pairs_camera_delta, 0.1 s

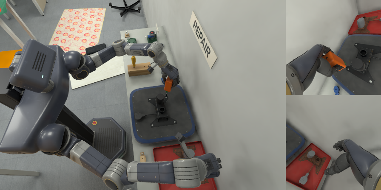R 229 275 618, 2 48 87, 97 -22 10, 88, tips 15 -5 124, 20 98 126, 4 98 125, -13 99 122, -28 99 105. L 162 -71 940, 4 53 84, -87 -40 29, 36, tips 15 -22 124, 21 -73 125, 4 -73 125, -13 -64 122, -27 -67 109. Base. Camera 1039, -2 -49 -87

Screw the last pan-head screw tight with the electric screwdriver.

R: position x=+0 y=+0 z=+0 grip=+1 thumb thumb_x=+0 thumb_y=+0 thumb_z=+0 middle middle_x=+0 middle_y=+0 middle_z=+1 ring ring_x=+0 ring_y=+0 ring_z=+0 little little_x=+0 little_y=+0 little_z=+1 | L: position x=+0 y=+1 z=+3 grip=-15 thumb thumb_x=+5 thumb_y=-38 thumb_z=-15 index index_x=-1 index_y=+25 index_z=-8 middle middle_x=+0 middle_y=+14 middle_z=-4 ring ring_x=+0 ring_y=-1 ring_z=+0 little little_x=+0 little_y=+0 little_z=+0
